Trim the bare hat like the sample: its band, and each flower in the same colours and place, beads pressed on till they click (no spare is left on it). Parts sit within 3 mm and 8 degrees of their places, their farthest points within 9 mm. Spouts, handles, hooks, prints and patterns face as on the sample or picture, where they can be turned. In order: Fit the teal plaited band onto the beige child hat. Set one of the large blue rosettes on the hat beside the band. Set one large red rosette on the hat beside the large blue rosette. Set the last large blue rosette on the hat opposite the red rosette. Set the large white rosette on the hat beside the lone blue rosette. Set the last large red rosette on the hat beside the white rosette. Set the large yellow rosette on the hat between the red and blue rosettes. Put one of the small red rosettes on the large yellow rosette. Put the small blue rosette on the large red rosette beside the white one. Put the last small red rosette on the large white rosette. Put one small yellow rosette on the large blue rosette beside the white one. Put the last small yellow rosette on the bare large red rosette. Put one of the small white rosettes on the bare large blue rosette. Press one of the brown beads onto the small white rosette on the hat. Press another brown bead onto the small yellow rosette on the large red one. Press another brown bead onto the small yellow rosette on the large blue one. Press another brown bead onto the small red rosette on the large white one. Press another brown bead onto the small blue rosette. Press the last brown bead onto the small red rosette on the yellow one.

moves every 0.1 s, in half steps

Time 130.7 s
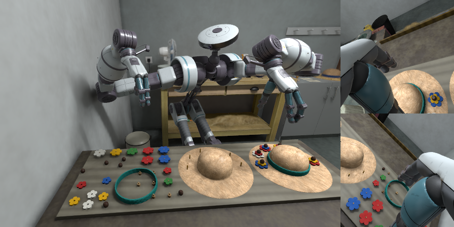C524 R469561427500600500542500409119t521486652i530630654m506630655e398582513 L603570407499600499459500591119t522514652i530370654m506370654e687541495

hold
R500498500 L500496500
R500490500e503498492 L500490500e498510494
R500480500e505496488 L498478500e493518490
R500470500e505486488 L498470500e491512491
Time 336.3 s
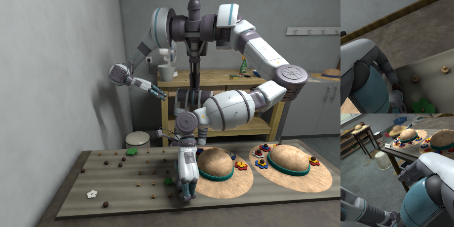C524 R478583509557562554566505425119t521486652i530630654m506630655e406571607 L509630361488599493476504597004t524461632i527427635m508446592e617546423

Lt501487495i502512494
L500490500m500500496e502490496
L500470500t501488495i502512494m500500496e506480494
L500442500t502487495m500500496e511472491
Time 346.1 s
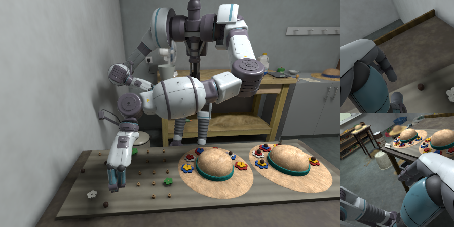C524 R478583509557562554566505425119t521486652i530630654m506630655e406571607 L454612355487599496490503599013t524465633i526418636m509446593e571539416

L452576473
L475576486
L494554494e481520513
hold
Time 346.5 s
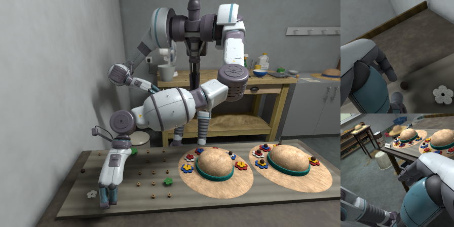C524 R478583509557562554566505425119t521486652i530630654m506630655e406571607 L449625352487599496491503600013t524465633i526418636m509446593e560544420

L502502498
hold
hold
L494502494
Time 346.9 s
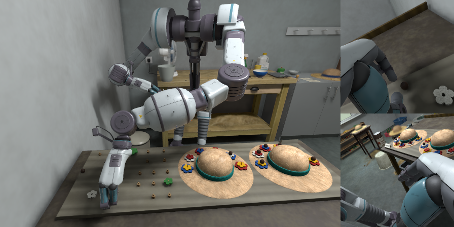C524 R478583509557562554566505425119t521486652i530630654m506630655e406571607 L449625352486599495491503600013t524465633i526418636m509446593e560544420

L485502487
L483504487
L487508489
L492514495498502500500
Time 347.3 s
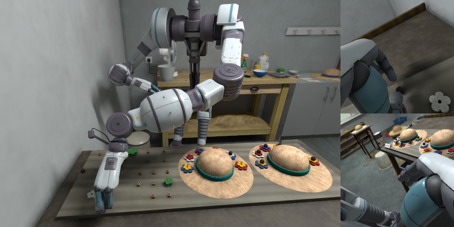C524 R478583509557562554566505425119t521486652i530630654m506630655e406571607 L446626350487599496491503600013t524465633i526418636m509446593e556544421

L498520498
L502522500
L500522500
hold
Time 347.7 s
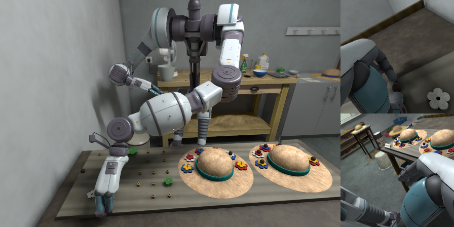C524 R478583509557562554566505425119t521486652i530630654m506630655e406571607 L446630349487599495492504600013t524465633i526418636m509446593e555546423

L500506500
hold
hold
Li500502500
Lt500497501i501505500
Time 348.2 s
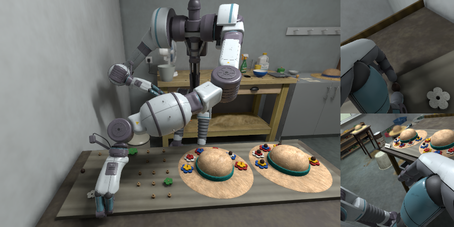C524 R478583509557562554566505425119t521486652i530630654m506630655e406571607 L446630349486599495492504600012t524465633i526419636m509446593e555547423

Lt500496501i501506500
Lt500496500i501506499
Li501506500
Li501505500
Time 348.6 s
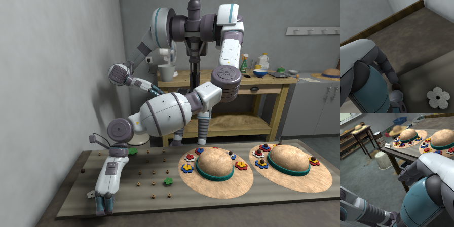C524 R478583509557562554566505425119t521486652i530630654m506630655e406571607 L446630349486599495492504600005t524461633i527426636m509446593e555547423

Lt500498500i500505500
Lt500498499i500503498m500500499
Lt501493496i501507495m500500496
Lt501488494i502511493
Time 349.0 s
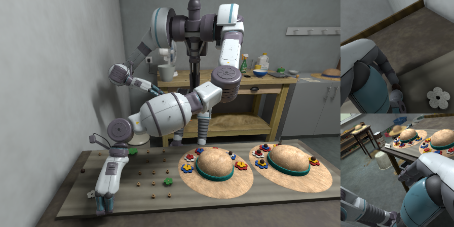C524 R478583509557562554566505425119t521486652i530630654m506630655e406571607 L446630349487599495492504600003t524460632i527428634m509446591e555547423

L498498500m500500496
L498484500t501487495i502512494m500500496
L500464500m500500496
L502434500m500500496e517468479
